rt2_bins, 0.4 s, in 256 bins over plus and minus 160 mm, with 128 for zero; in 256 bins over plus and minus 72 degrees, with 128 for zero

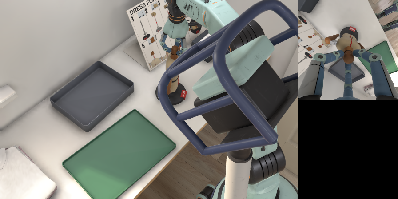R 457 -195 271, 0 -3 -100, -35 94 -3, 27, tips 0 -21 146, 19 11 146, -18 10 146. Base. Camera -140 618 1218, 41 -46 -78, -74 -68 1

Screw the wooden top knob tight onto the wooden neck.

0 128 128 128 128 128 128 186 128 126 128 129 129 128 126 129 128 128 128 128
